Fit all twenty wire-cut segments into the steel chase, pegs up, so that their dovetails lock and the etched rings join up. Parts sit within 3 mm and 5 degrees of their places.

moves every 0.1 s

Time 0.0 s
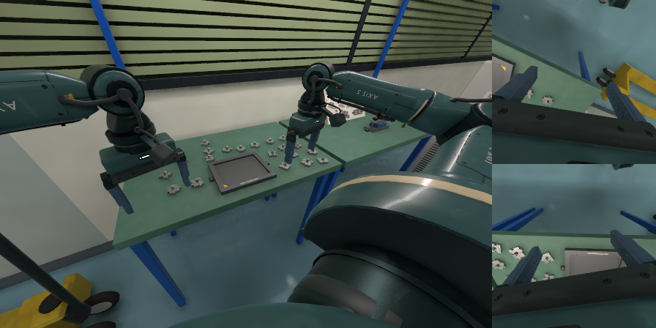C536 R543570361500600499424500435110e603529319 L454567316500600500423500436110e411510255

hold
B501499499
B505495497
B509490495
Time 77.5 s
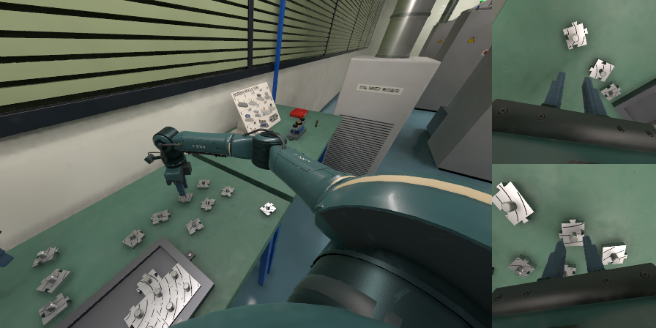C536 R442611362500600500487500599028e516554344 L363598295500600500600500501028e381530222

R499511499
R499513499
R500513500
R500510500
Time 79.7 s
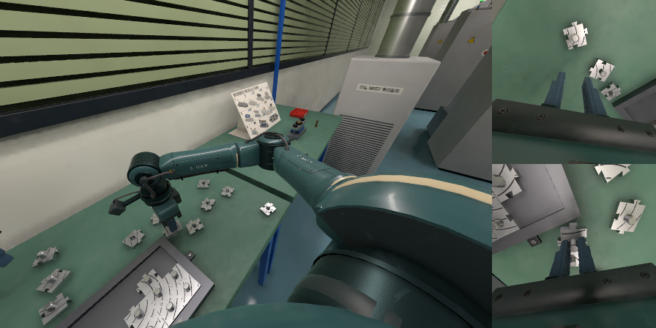C536 R447609320499600501425499566013e518556345 L363598295500600500600500501028e381530222

R505500444499474499500
R503501459499483500500
R502502473500490500500
R501502486500495500500
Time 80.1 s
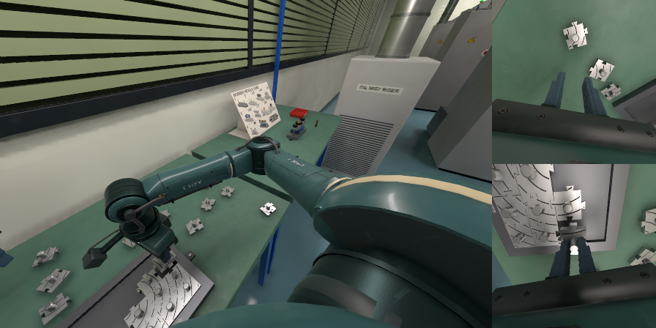C536 R449610302500600500410500543013e512557342 L363598295500600500600500501028e381530222

R500503496
R500502500
R500501500
hold
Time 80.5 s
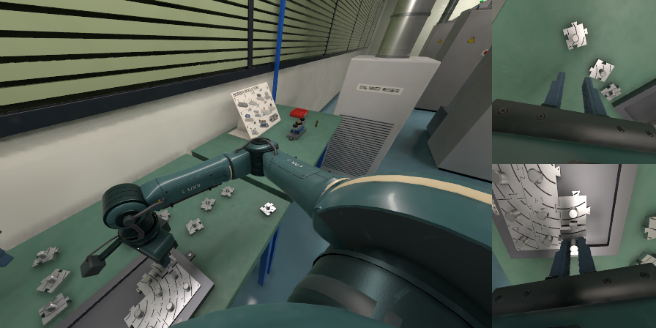C536 R449611300500600500408500540013e511558342 L363598295500600500600500501028e381530222

R500500500
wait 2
R500500500
hold
R499502500499501499500
R499504500
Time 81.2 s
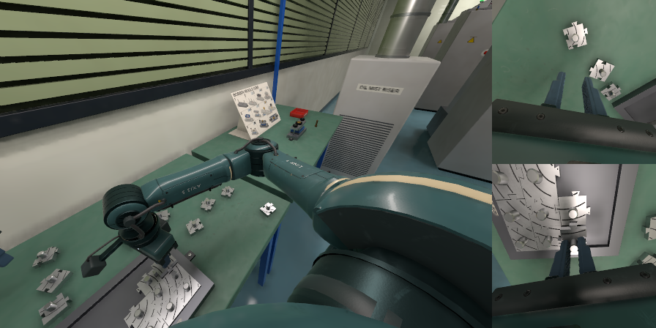C536 R449612300501600500409501541013e511558342 L363598295500600500600500501028e381530222

R500504500500500500500
R501503500
R501503500500499500500
R500503500
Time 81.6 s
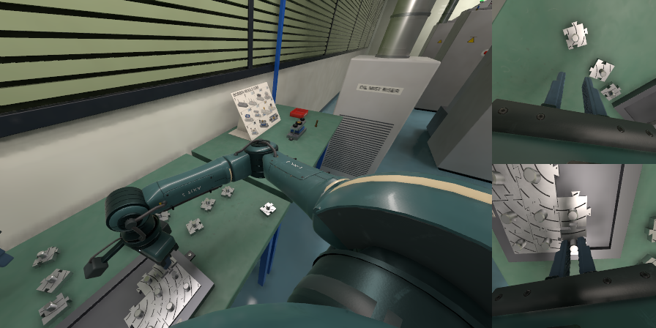C536 R449614300501600500408501540013e511559341 L363598295500600500600500501028e381530222

R500504500
R500505500
R500504500500500500515
hold
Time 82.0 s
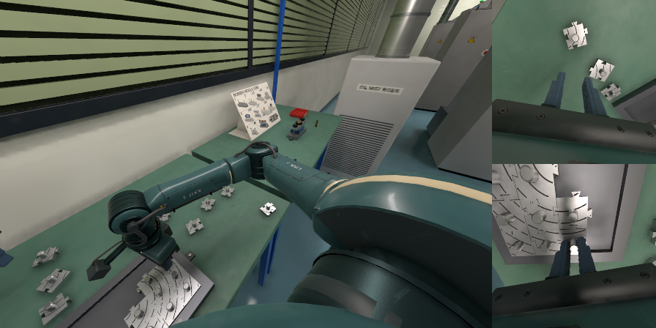C536 R449616300501600499408501540013e512560341 L363598295500600500600500501028e381530222

hold
hold
hold
hold
R500496499
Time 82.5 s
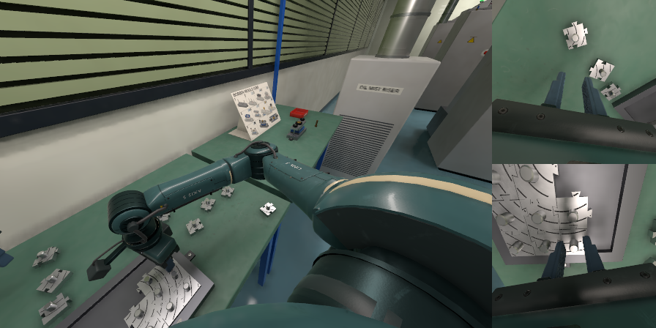C536 R449616300501600499408501540028e512560341 L363598295500600500600500501028e381530222

R500490500
R501485502500499500500
R502483505500497500500
R506487517500490500500
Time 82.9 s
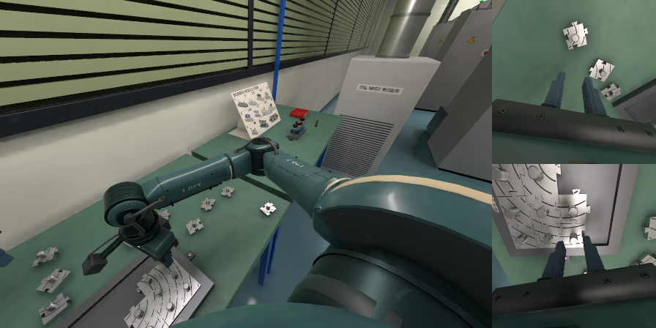C536 R449610301501600499408501538028e512557342 L363598295500600500600500501028e381530222

R511491531500482500500
R515498544500475500500
R517504552500470500500
R517507549501471500500
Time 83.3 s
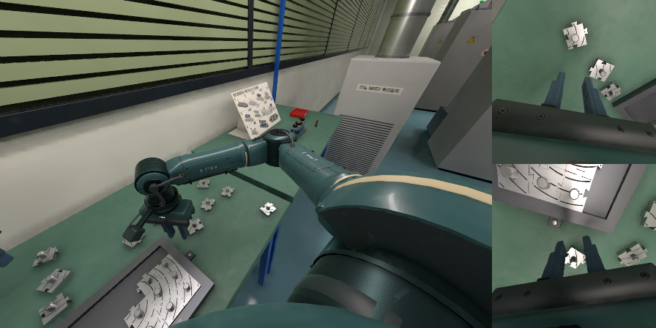C536 R455609319501600500400501503028e525553347 L363598295500600500600500501028e381530222

R514507538501477501500
R508506523500486500500
R504506511500494500500
R501503504500498500500
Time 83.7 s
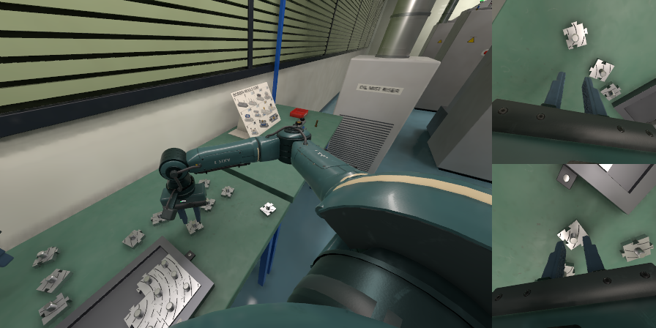C536 R459611331500600500402500479028e533553349 L363598295500600500600500501028e381530222

hold
hold
hold
hold
R500506499
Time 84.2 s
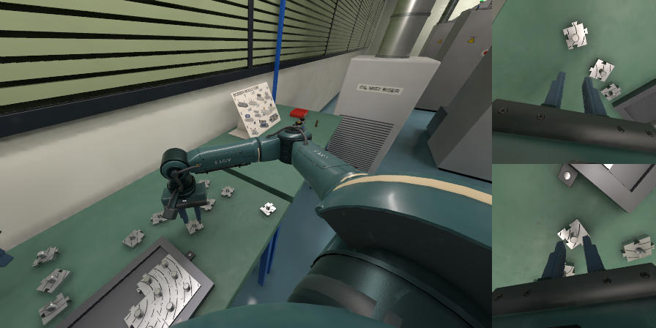C536 R459612331500600500402500479028e533553349 L363598295500600500600500501028e381530222

R500511499
R500513499
R500512500
R500509500
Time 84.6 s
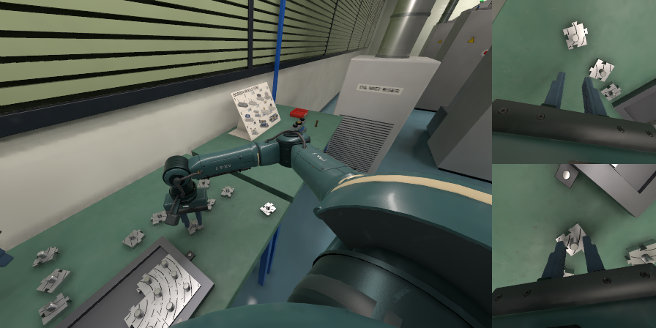C536 R459617331500600500402500479028e532555348 L363598295500600500600500501028e381530222

R500505500500500500472
R500502500
R500501500
hold
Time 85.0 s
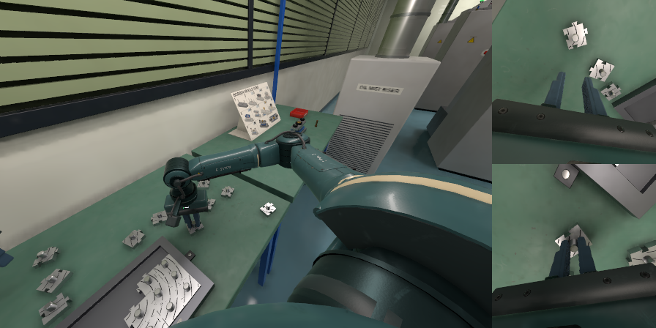C536 R459618331500600500402500479014e532556348 L363598295500600500600500501028e381530222

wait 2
R500500500
R500496500
R499490499500501500500
R496484495500507500500
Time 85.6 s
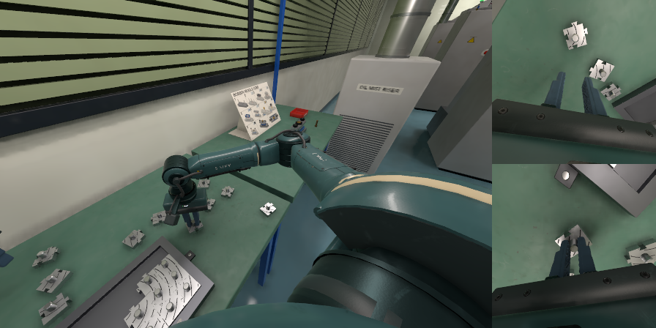C537 R459615330500600500402500481013e532555348 L363598295500600500600500501028e381530222

R491481488500515500500
R482484477500526500500
R474490466500535500500
R467495458500541500500
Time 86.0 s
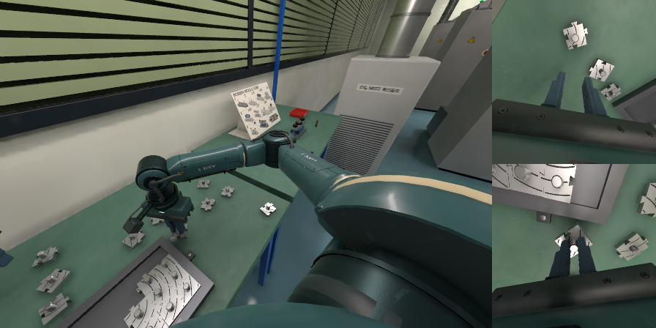C536 R450610318500600500403500525013e523555346 L363598295500600500600500501028e381530222

R464498454500542501500
R467500456500542501500
R471500460500540501500
R479500472500531500500
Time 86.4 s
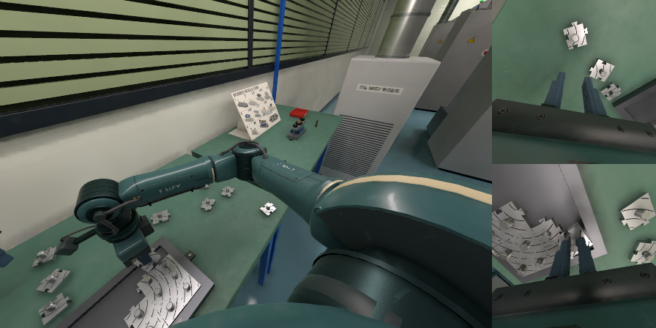C536 R436610300500600500435500576013e504558338 L363598295500600500600500501028e381530222

R487501483500522500500
R494502492500512501500
R499502498
R500502500
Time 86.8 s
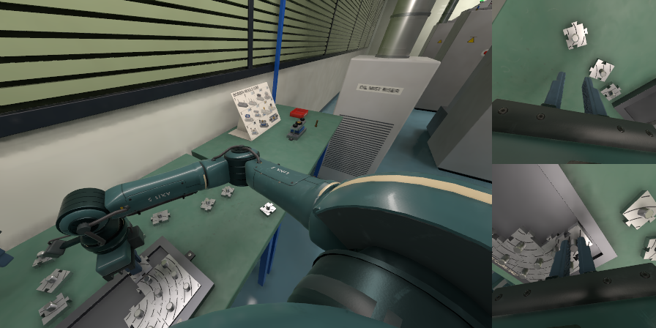C536 R434611297500600500447500585013e499559334 L363598295500600500600500501028e381530222

R500501500500500500500
hold
hold
R500500500
R499500500500500499500
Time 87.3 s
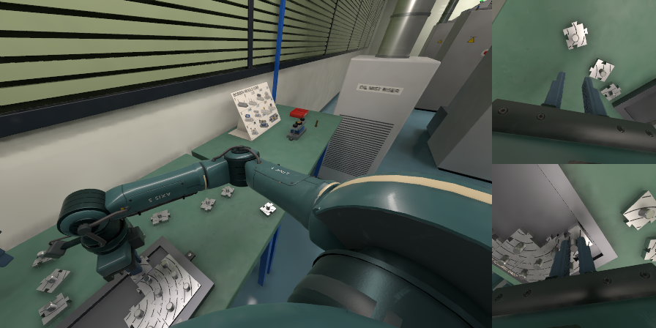C536 R434611297500600500447500585013e499560334 L363598295500600500600500501028e381530222

R499501501
R500502501
R500503500
R500503500
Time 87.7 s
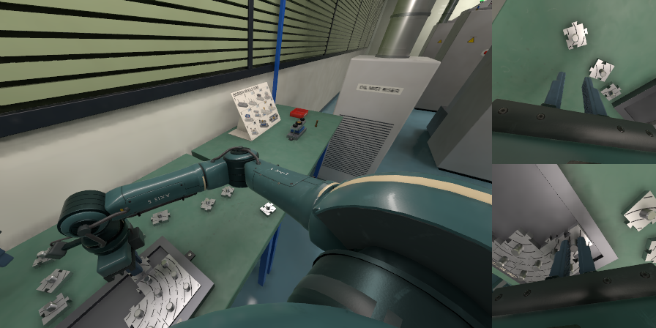C536 R434612297501600500447500585013e499560334 L363598295500600500600500501028e381530222

R500503499
R501503500
R500504500
R500505500
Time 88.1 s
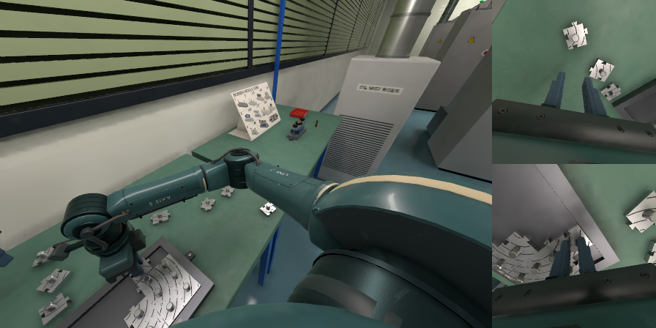C536 R434614297501600500447500585013e499561334 L363598295500600500600500501028e381530222

R500505500500500500515
R500503500
hold
hold
